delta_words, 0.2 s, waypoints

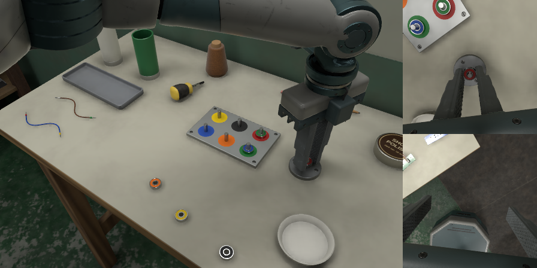R 290 277 -109, 0 100 0, 23 0 -97, 128. L 167 465 400, 0 100 0, 88 0 48, 21. Camera 1293, -4 70 71, 100 5 0

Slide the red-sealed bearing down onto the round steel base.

R right 0 tipaway 0 L down 7 near 1 tipaway 0 close 21
